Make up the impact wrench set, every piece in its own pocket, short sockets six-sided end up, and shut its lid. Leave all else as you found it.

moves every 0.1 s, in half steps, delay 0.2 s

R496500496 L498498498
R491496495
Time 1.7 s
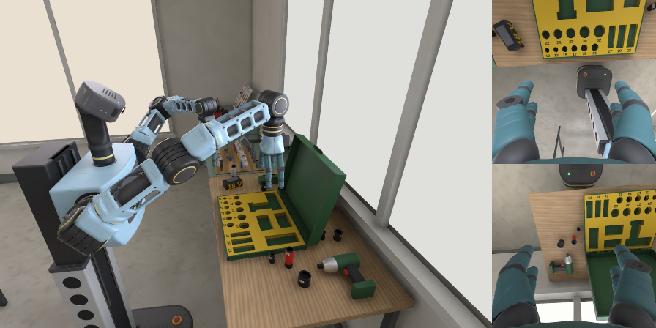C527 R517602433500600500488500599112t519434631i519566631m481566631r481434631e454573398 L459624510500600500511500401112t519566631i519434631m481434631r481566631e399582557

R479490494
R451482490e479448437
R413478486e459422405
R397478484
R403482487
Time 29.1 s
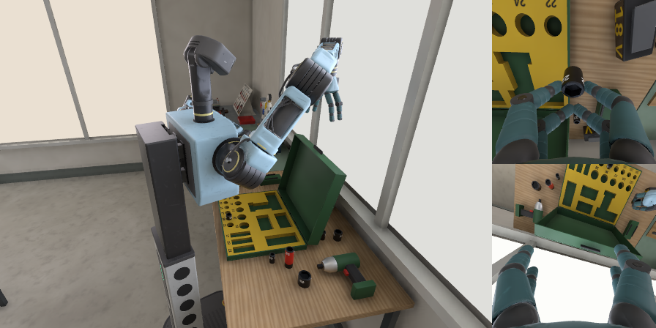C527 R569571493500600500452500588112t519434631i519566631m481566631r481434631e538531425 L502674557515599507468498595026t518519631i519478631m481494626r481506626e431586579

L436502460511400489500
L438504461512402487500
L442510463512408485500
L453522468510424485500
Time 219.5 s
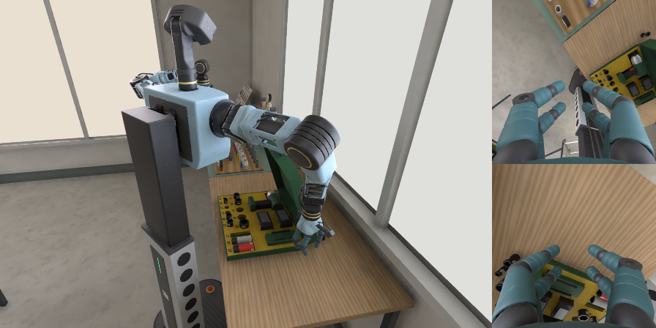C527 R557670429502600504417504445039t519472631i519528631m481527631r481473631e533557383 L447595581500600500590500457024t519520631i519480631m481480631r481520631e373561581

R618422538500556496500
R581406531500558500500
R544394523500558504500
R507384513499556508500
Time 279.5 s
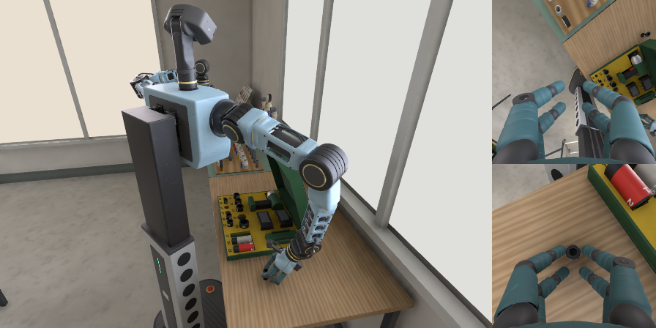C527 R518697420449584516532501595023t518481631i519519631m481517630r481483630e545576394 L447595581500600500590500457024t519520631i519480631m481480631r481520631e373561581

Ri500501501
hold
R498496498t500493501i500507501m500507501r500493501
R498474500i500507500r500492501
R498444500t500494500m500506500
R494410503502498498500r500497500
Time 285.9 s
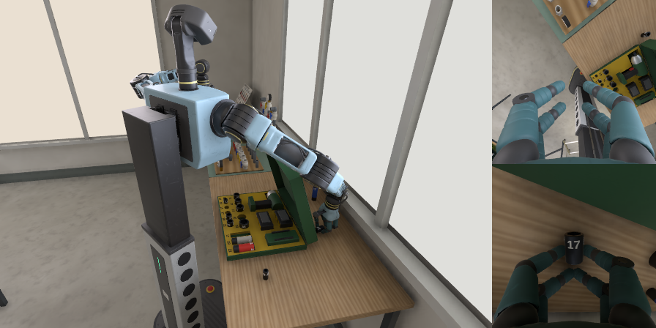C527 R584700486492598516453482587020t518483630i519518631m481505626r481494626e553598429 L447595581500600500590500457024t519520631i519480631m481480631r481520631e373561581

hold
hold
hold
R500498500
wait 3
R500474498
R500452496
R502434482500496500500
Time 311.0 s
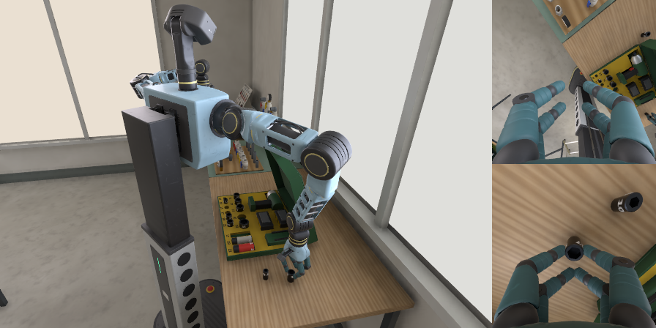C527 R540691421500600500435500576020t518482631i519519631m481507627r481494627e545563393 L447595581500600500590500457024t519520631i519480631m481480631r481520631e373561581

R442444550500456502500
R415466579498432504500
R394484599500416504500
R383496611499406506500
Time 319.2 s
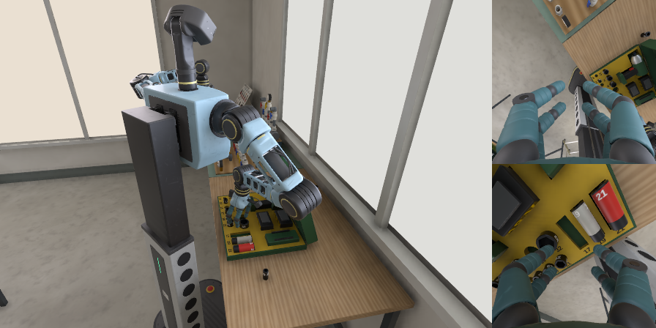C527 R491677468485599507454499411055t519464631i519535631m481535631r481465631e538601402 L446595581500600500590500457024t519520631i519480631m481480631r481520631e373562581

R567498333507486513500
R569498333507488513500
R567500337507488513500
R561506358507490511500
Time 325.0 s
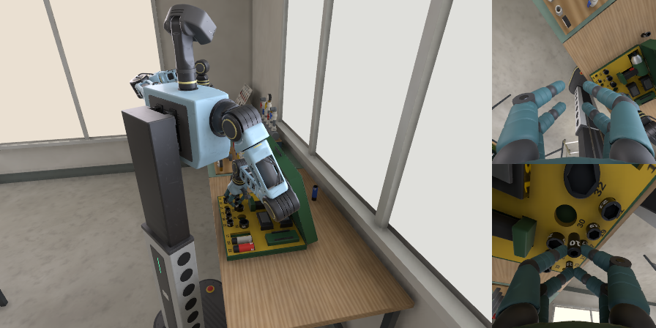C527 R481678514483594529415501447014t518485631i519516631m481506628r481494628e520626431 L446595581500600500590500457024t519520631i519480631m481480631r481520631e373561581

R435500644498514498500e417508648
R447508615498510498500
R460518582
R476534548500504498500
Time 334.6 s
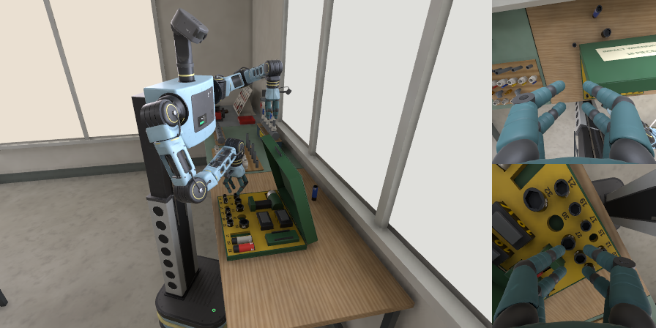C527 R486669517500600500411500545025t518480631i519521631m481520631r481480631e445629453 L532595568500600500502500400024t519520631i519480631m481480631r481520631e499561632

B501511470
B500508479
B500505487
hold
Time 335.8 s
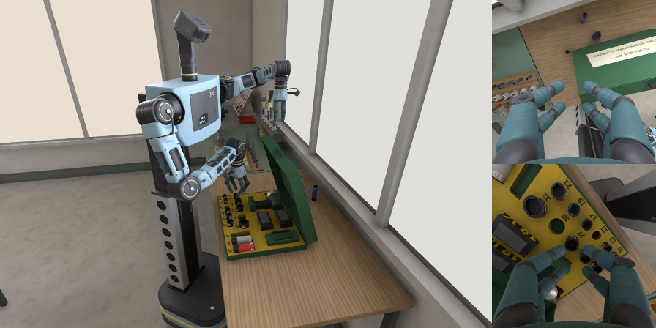C527 R487669516500600500416500554025t518480631i519521631m481520631r481480631e441629457 L538592562500600500491500400034t519525631i519475631m481475631r481525631e512561629

L504476504496524502500
L509520511490542503500
L516578520486564502500
L521620525480582502500
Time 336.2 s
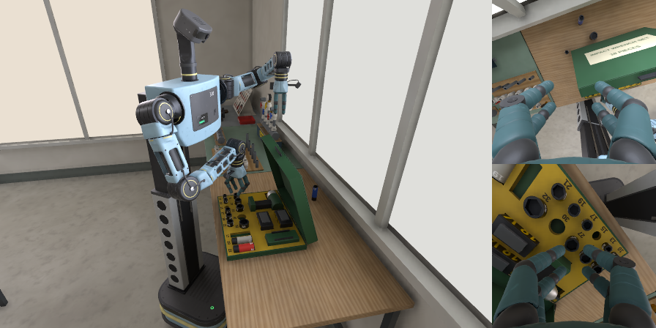C527 R487669516500600500416500554025t518480631i519521631m481520631r481480631e441629457 L538587562499600498482498402059t519538631i519463631m481463631r481537631e513560629

L523648529476592499500
L525660529472598495500
L525666529471598491500
L525666531469598488500
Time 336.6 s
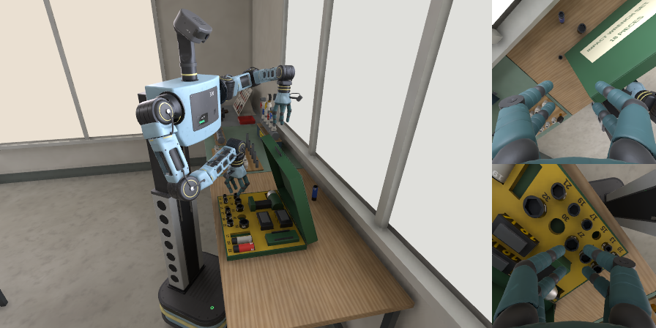C527 R487669516500600500416500554025t518480631i519521631m481520631r481480631e441629457 L542607566494599488442487420059t519538631i519462631m481463631r481537631e503561635

L525668531468598484500
L524670533468598482500
L526670533466596478500
L526670533467594474500
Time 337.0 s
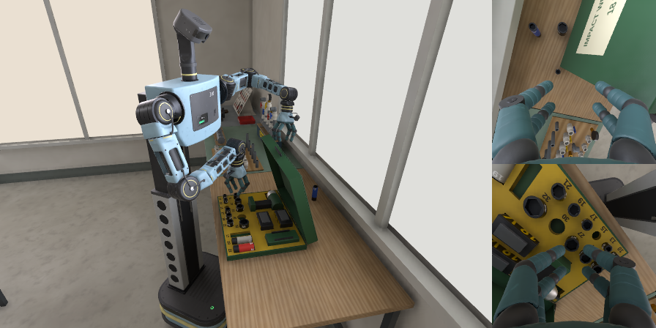C527 R487669516500600500416500554025t518480631i519521631m481520631r481480631e440629457 L546632570489596475409480462059t519538631i519462631m481463631r481538631e500562637

L527672531465592472500
L523672529467586472500
L517674524473568475500
L512670517480548480500e560570448
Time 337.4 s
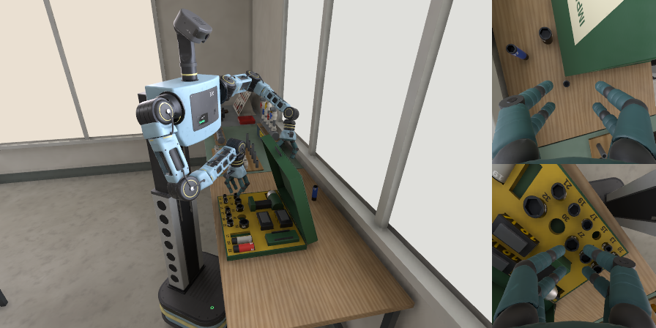C527 R487669516500600500416500554025t518480631i519521631m481520631r481480631e440629457 L551658574485592463401489513059t519538631i519462631m481463631r481538631e506568633

L505648511e548568451
L501618506e535556458
L500574504501504494500e524536470
L498540500e512522483
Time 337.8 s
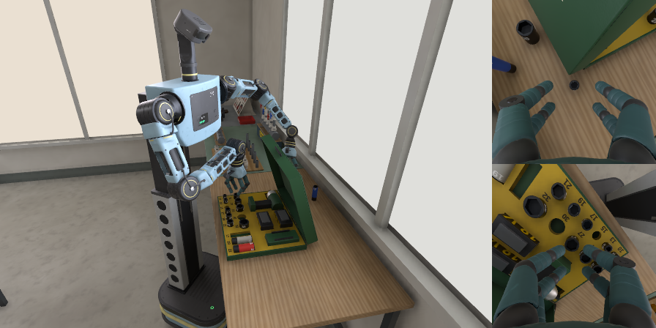C527 R487669516500600500416500554025t518480631i519521631m481520631r481480631e440629457 L552681576484589458406499534059t519538631i519462631m481463631r481538631e514578626

L498516500
hold
hold
hold
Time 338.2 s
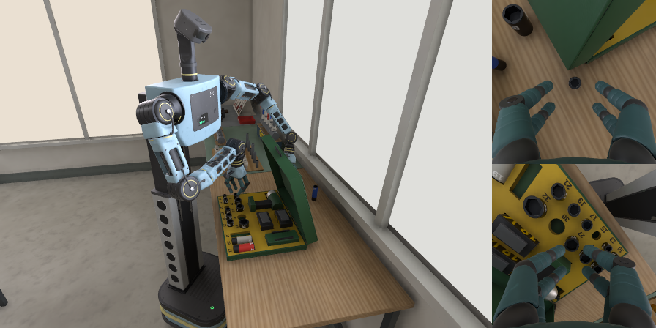C527 R487669516500600500416500554025t518480631i519521631m481520631r481480631e440629457 L552687576485590459406500534059t519538631i519462631m481463631r481538631e516580624

hold
hold
L496496496
L497496494
L497496494
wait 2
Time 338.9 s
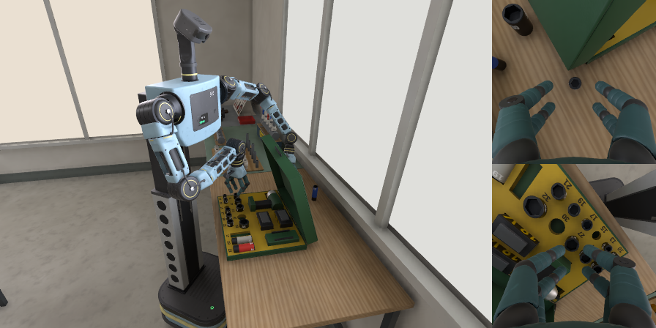C527 R487669516500600500416500554025t518480631i519521631m481520631r481480631e440629457 L552687576485590459406500534059t519538631i519462631m481463631r481538631e516580624

hold
L494514499t500494500i500506500m500506500r500494500
L492530501500502500500t500488500i500512500m500512500r500488500
L490544499t500488500i500512500m500512500r500488500
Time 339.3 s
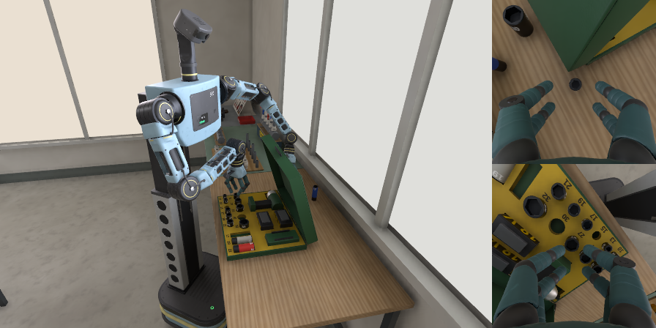C527 R487669516500600500416500554025t518480631i519521631m481520631r481480631e440629457 L552687576485590459406500534057t519537631i519463631m481463631r481537631e516581624

L492550497t500488500i500512500m500512500r500488500
L493546495t500488500i500512500m500512500r500488500
L493538495t500488500i500513500m500512500r500488500
L494524495t500499500i500503500m500502500r500498500
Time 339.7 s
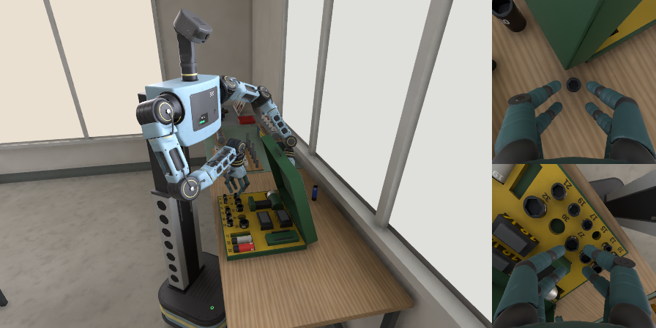C527 R487669516500600500416500554025t518480631i519521631m481520631r481480631e440629457 L551694575484590459406500535027t519521631i519478631m481478631r481522631e517585621

Lt500497498i500508497m500507497r500493497
Lt500492496i500515494m500512495r500488495
Lt500488495i500518492m500516493r500484493
Lt500489496i500517493r500489495
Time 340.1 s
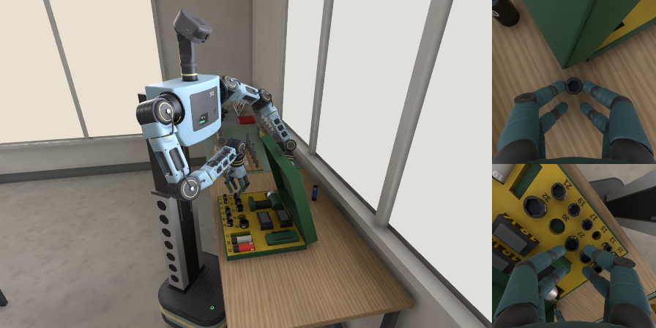C527 R487669516500600500416500554025t518480631i519521631m481520631r481480631e440629457 L551697575485590459406500535019t519517630i519482631m481487629r481513629e517587619

Lt500489496i500518493m500507497r500493497
Lr500495498
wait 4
L500476504
L499454508
L496436514502504500500
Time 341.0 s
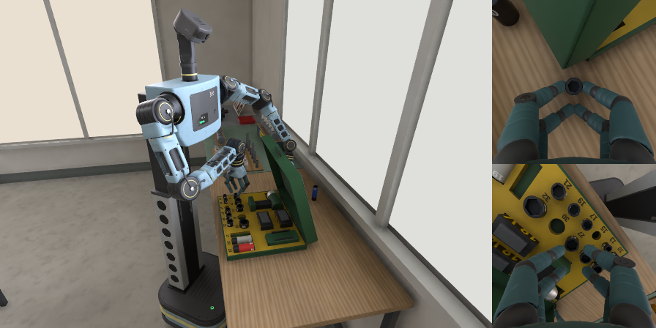C527 R487669516500600500416500554025t518480631i519521631m481520631r481480631e441629457 L551697575485590459406500535018t519517630i519482631m481494626r481506626e517587620

L484436516502510500500
L461452526502526498500
L432472534502544498500
L402490545500562500500
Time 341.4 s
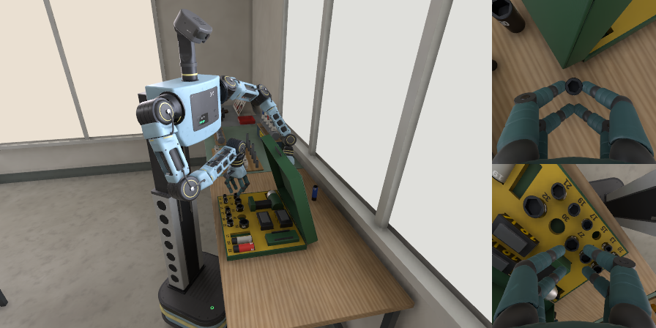C527 R487669516500600500416500554025t518480631i519521631m481520631r481480631e440629457 L549688578483590461408500539018t519517630i519482631m481494626r481506626e515581625

L385502551500572502500
L394510546498566504500
L415518537498552504500
L445532522498532502500
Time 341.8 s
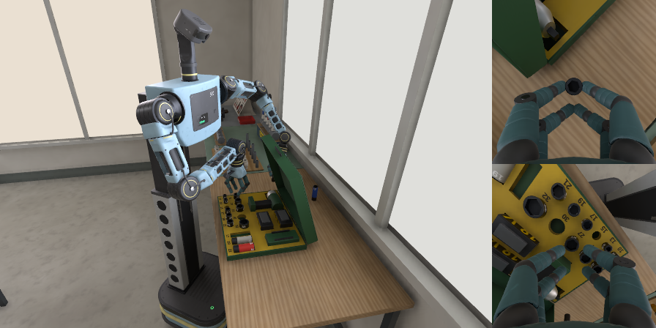C527 R487669516500600500416500554025t518480631i519521631m481520631r481480631e440629457 L534687585472591468425500567018t519517630i519482631m481494626r481506626e511577629

L471540511500518502500
L485534504
hold
L496508500
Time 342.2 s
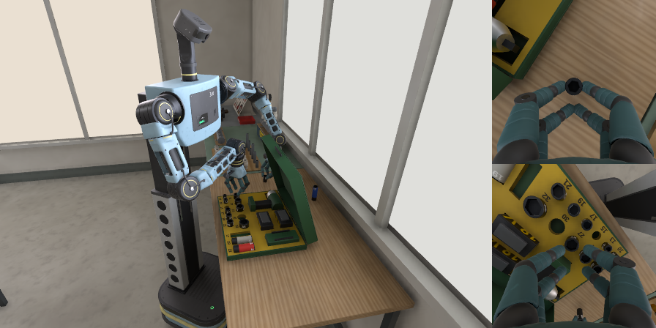C527 R487669516500600500416500554025t518480631i519521631m481520631r481480631e441629457 L528693588466590472436500577018t519517630i519482631m481494626r481506626e511580628

hold
hold
hold
hold
L500502500
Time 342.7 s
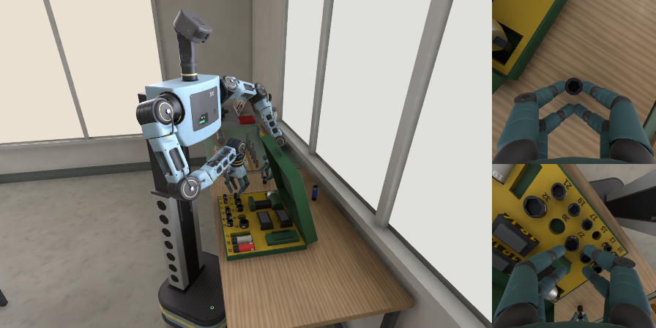C527 R487669516500600500416500554025t518480631i519521631m481520631r481480631e441629457 L528694588466590472436500577018t519517630i519482631m481494626r481506626e512581627

L500506500
L502510498e509506491
L502512498e514508487
L502512498e509508489
L500512498
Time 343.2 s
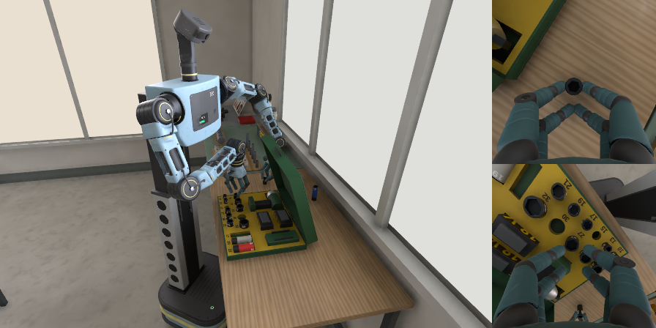C527 R487669516500600500416500554025t518480631i519521631m481520631r481480631e440629457 L528695588466590472436500577018t519517630i519482631m481494626r481506626e512581626

L498508500
hold
hold
hold
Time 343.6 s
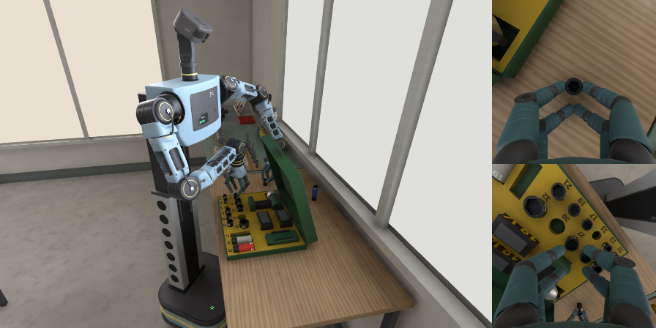C527 R487669516500600500416500554025t518480631i519521631m481520631r481480631e440629457 L528697588466590472436500577018t519517630i519482631m481494626r481506626e513583625

Lt500494499i500509497m500502499r500498499
Lt500501500i500501500m500499500r500499500
Lt500502500i500498500m500498500r500502500
Lt500503500i500497500m500497500r500504500
Lr500503500
hold
Lm500493502r500506502
Lt500501500i500499500m500491503r500509503
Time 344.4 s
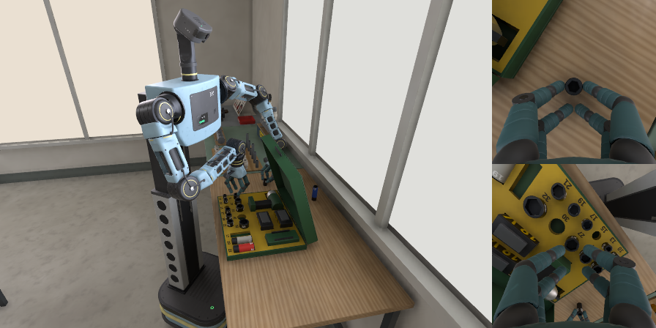C527 R487669516500600500416500554025t518480631i519521631m481520631r481480631e440629457 L528697588466590472436499577025t519520630i519479631m481491627r481510627e513583625

Lm500490503r500509503
Lt500501501m500493503r500507503
Lm500495502r500505502
hold
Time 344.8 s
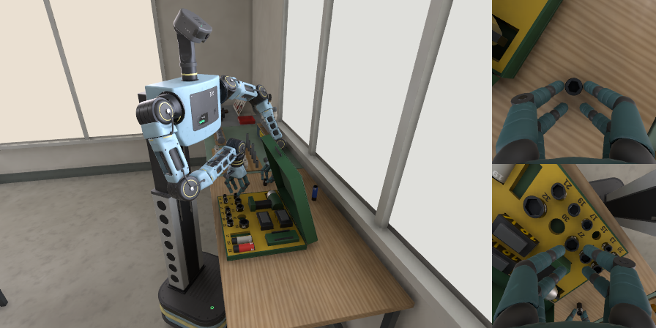C527 R487669516500600500416500554025t518480631i519521631m481520631r481480631e440629457 L528697588466590472436500577027t519521631i519478631m481481630r481519630e513583625

hold
R499494492500506500500 L498472500t500506500i500495500m500494500r500506500
R502488482502516500500 L496442498t500516500i500484500m500484500r500516500
R507480458504536500500 L496418498504494502500
R510474433506558501500 L494410497507486505500m500489500r500511500
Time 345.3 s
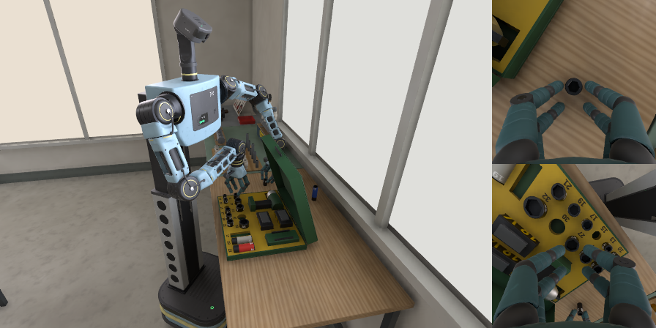C527 R487669515500600500417500556025t518480631i519521631m481520631r481480631e440629457 L528694588466590472436500577039t519528631i519473631m481474631r481526631e512581627

R515468407506578501500 L492424497517466510500
R516466393508592503500 L491442495526446515500
R519466385508600503500e450506480 L489464493534428520500
R517466383506602505500e453506489 L489478495538416522500
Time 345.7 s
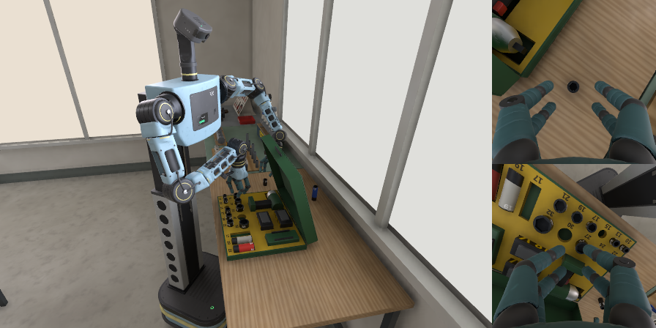C527 R489664504500600504441497581025t518480631i519521631m481520631r481480631e435629452 L528683588467591474426492567058t519537631i519463631m481463631r481537631e508573631

R511468385505604507500e454506497 L489486495542410523500
R505470386503604506500e460504501 L487490494542408521500
R499472389503604508500e464500494 L487492494542406521500
R492474390503604508500e471494475 L485492492542406519500
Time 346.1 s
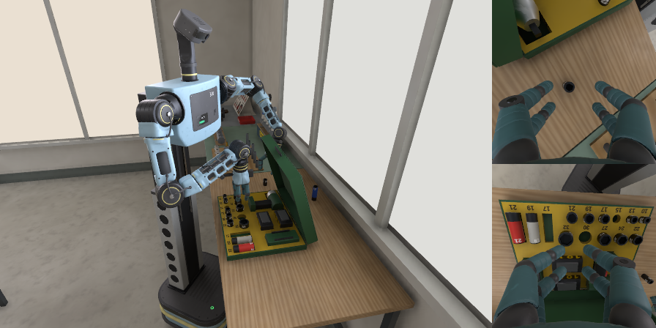C527 R492659487500600508491492599025t518480631i519521631m481520631r481480631e427630451 L526680587467592478407472525059t519537631i519463631m481463631r481537631e507572632

R488476394503604508500e473488457 L487492494542406517500
R484476395501602508500e472484448 L487492492542406517500
R479478399501602508500e469482450 L487494494543406515500
R473480400501602508500e465482456 L487494494541406515500
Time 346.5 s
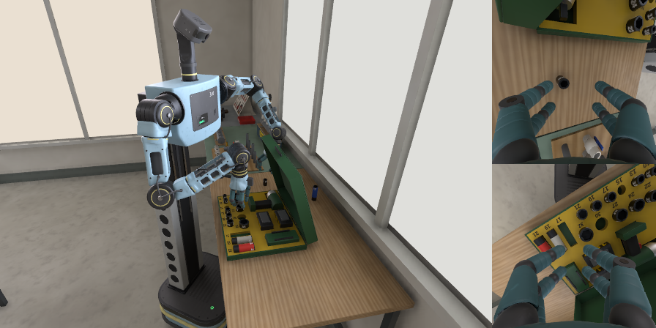C527 R491655471501599510545491589024t518480631i519521631m481520631r481480631e422629446 L525679586468593483411464472059t519537631i519463631m481463631r481537631e507571633

R469482404501602508500e460482461 L487494494541406513500
R466482406499602508500e457484467 L487492494541404511500
R462484407499604510500e457484473 L487492492541404511500
R460484407499604510500e458482477 L487492492541404509500
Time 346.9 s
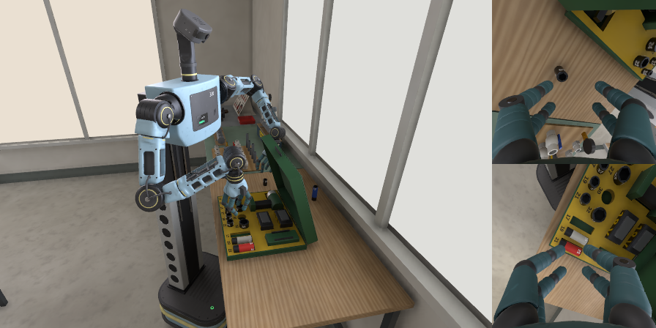C527 R487652456502599510584493553024t518480631i519521631m481520631r481480631e416626440 L523678585468594487440469426059t519537631i519463631m481463631r481537631e507571633

R458484409499604510500e456482479 L487494492541404509500
R458484409499602508500e458482481 L489496495542406507500
R458482411499602508500e460482481 L489502495536416506500
R456482412499602508500e460480481 L490510497530430503500
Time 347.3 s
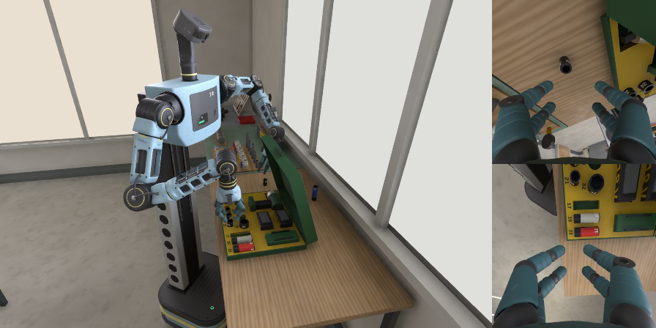C527 R481650442502600509600498501024t518480631i519521631m481520631r481480631e409624437 L521677585469595492485487402059t519537631i519463631m481463631r481537631e507571633

R453482414499602510500e462480484 L492524497520454502500
R453482416497602510500e464478484 L494536497
R451482416497602508500e466478484 L498532500
R451480418497604508500e466478484 L498522500
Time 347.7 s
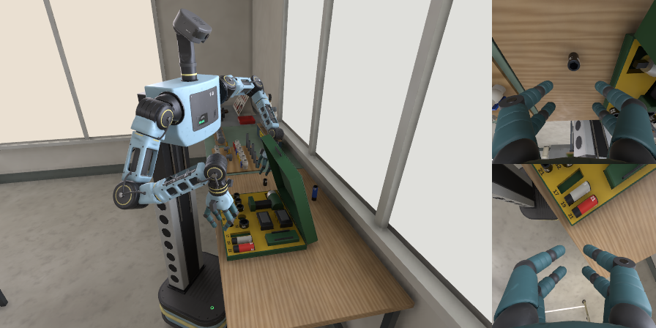C527 R475647429502600508586502449024t518480631i519521631m481520631r481480631e403621434 L520680584469595495515500401059t519537631i519463631m481463631r481537631e508573631

R449480418497604508500e467478486
R449480420497604508500e469478486
R447480419497602508500e471478487
R447480421497602508500e472476485
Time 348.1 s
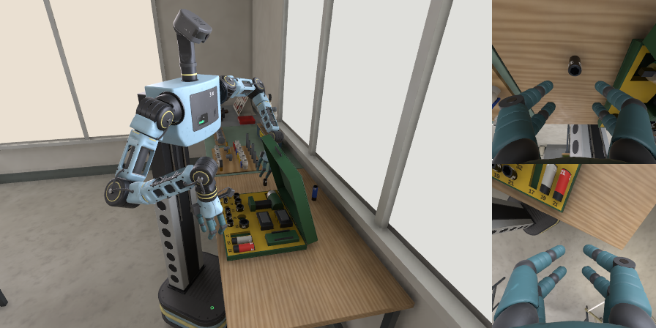C527 R468644416502600506547504412024t518480631i519521631m481520631r481480631e398617432 L520683584469595495517500401059t519537631i519463631m481463631r481537631e509574630

R447480421495602507500e466468480
R447480421495602506500e461458473
R446480423495604506500e455448469 L498498500
R446480423496602504500e455442469
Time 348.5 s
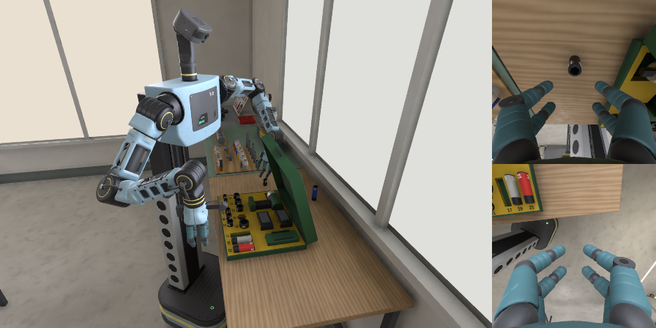C527 R460641404501600504495504400024t518480631i519521631m481520631r481480631e393613430 L520683584469595495517500401059t519537631i519463631m481463631r481537631e509574630

R450480428496598504500e457438469
R455482433496588504500e461438471
R465488450496568504500e468448476
R476494465496546502500e478462483
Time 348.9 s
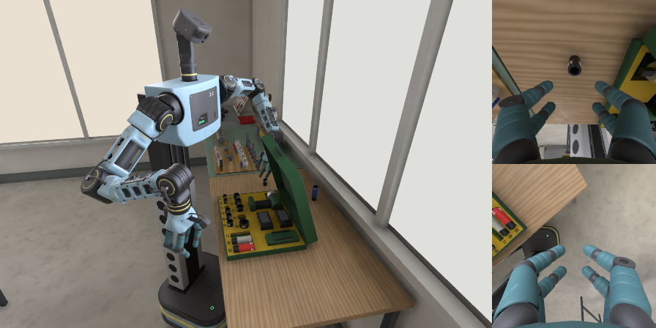C527 R452639392501600502446502416024t518480631i519521631m481520631r481480631e386604425 L520683584469595495517500401059t519537631i519463631m481463631r481537631e509574630

hold
hold
R496498500500504500500
hold
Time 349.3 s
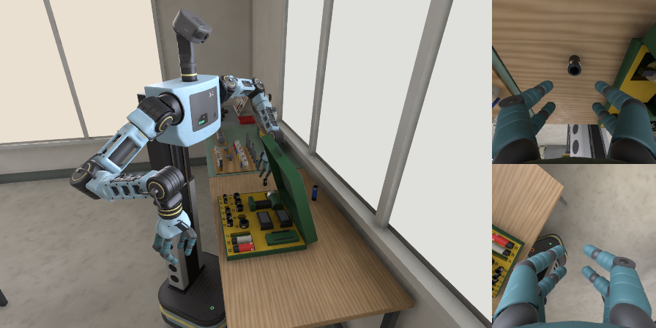C527 R450638388500600500430500429024t518480631i519521631m481520631r481480631e384600423 L520683584469595495517500401059t519537631i519463631m481463631r481537631e509574631

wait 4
L500500502
hold
hold
L498500502
R498500502
hold
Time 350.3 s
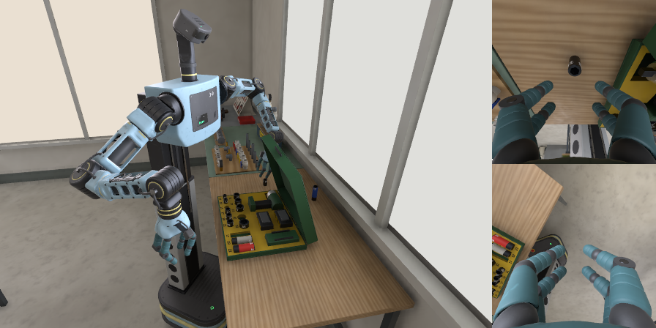C527 R449638388500600500430500429024t518480631i519521631m481520631r481480631e384600423 L520683584469595495517500401059t519537631i519463631m481463631r481537631e509574631

L498500502
L500502502t500494500i500506500m500506500r500494500
L502516502500498500500t500488500i500512500m500512500r500488500
L504530500t500488500i500512500m500512500r500488500
L504546500t500488500i500512500m500512500r500488500
L502552500498498498500t500487500i500512500m500513500r500487500
L502548500t500488500i500512500m500513500r500487500
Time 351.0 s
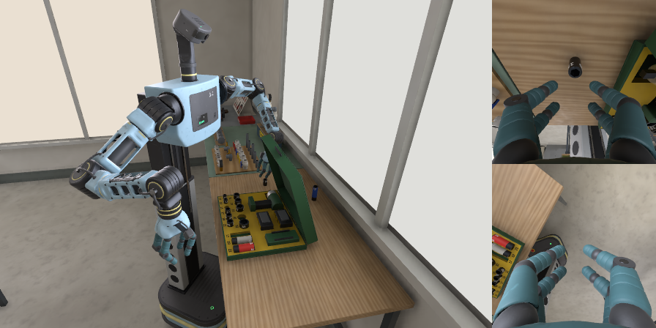C527 R449638388500600500430500429024t518480631i519521631m481520631r481480631e384600423 L521686584469595495517500402037t519526631i519473631m481473631r481527631e511577629

L500538502t500494500i500510500m500506500r500494500
R498498502 L500524502500500498500t500499500i500505500m500506500r500495500
Lt500494497i500508497m500505497r500495497
Lt500490496i500512495m500510496r500490496
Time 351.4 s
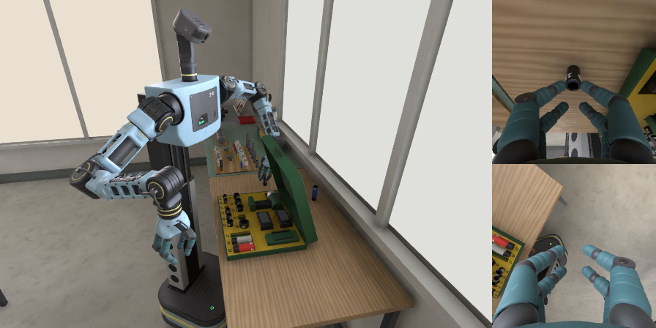C527 R449638388500600500430500429024t518480631i519521631m481520631r481480631e384600423 L521692584470595494518500402020t518517632i519481632m481485631r481515631e512580627

Lt500492497i500510496m500506497r500494497
Lt500491497i500512496m500505498r500495498
Lt500490497i500514495m500504498r500496498
Lt500489496i500515494m500505498r500495498
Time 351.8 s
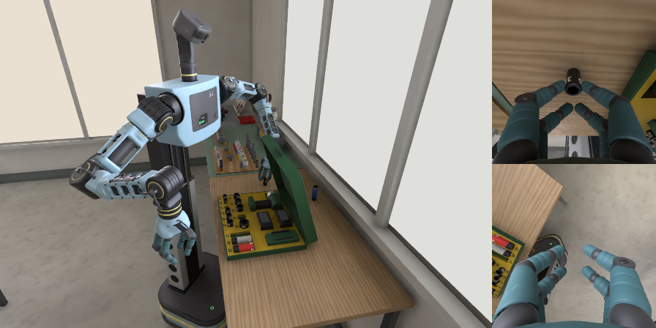C527 R449638388500600500430500429024t518480631i519521631m481520631r481480631e384600423 L521694584470595495518500402019t518516631i519481632m481493628r481507628e513581627

Lt500488496i500517493m500506497r500494497
Lt500487495i500519492m500507496r500492496
Li500520492m500508496
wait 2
L498474502
L498448502t500489496i500517494m500505498r500495498
L496422500t500492497i500511496m500499500r500500501
L488410497500502500500t500493498m500499501r500501501
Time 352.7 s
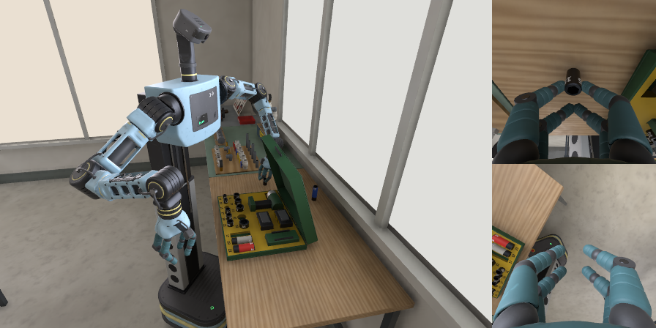C527 R450638388500600500430500429024t518480631i519521631m481520631r481480631e384600423 L521691584470595495518500402018t518516631i519482631m481494627r481506627e512579628

L465418486498512498500t500492497i500513495m500501499r500498499
L434436476496524498500t500491497i500515495m500504499r500496498
L398460462493538495500t500489496i500517493m500506497r500494497
L369478451491548495500t500488496i500519493m500507497r500493497
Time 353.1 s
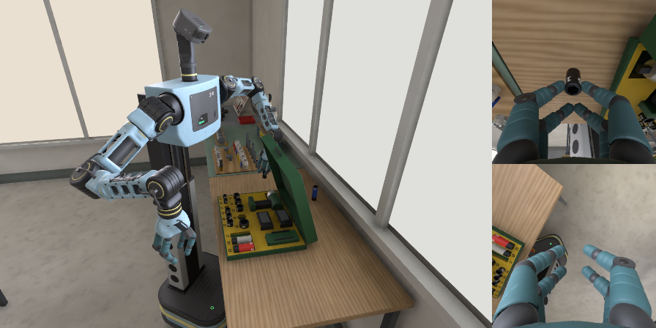C527 R449638388500600500430500429024t518480631i519521631m481520631r481480631e384600423 L518679583471596495513499401019t518516631i519481631m481493628r481507628e507572632

L352490439491554495500t500487495i500521492m500508496r500492496
L349496430493554495500e523540478
L366498422498548496500
L388498419503542494500
